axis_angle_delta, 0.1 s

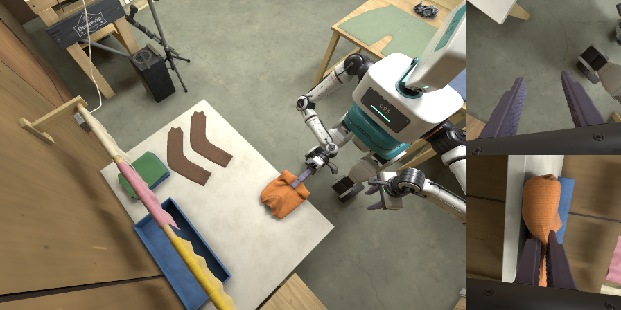R 541 9 32, 98 14 -17, 16 1 99, 8. L 374 248 172, 0 0 -100, -60 -80 0, 52. Base. Camera 946 165 1152, -20 -37 -91, -84 54 -4

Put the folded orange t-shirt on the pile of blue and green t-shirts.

right position: -1.6 -0.2 -1.2; rotation: 0.14 -0.99 0.00 4.6; gripper: 0.5
left position: 0.0 0.0 0.0
base: 0.0 0.0 0.0
